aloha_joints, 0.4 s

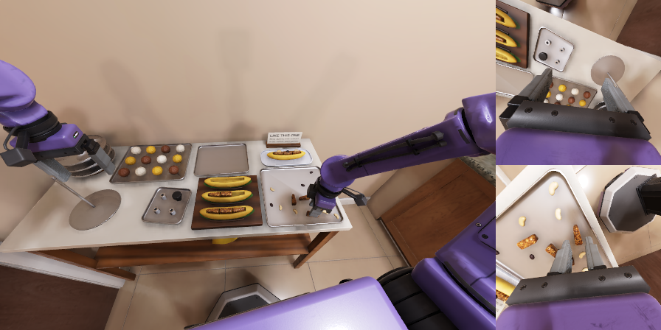R joints 166 23 -8 139 -33 -35 -28, 342 -302 57, 0 1 -100, -87 49 0, 28. L joints 168 16 0 98 7 -84 27, 479 320 265, 0 0 -100, 0 100 0, 94. Torso joints 677. Base. Camera 127 -18 591, 65 -15 -74, -22 -98 0
[2.939, 0.288, 0.008, 1.716, 0.121, -1.461, 0.472, 1.00, 2.902, 0.405, -0.138, 2.420, -0.572, -0.611, -0.490, 0.30, 0.677, 0.000, 0.000, 0.000]

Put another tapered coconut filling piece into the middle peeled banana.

[2.939, 0.287, 0.008, 1.716, 0.121, -1.460, 0.473, 1.00, 2.871, 0.396, -0.161, 2.418, -0.606, -0.571, -0.497, 0.30, 0.677, 0.000, 0.000, 0.000]
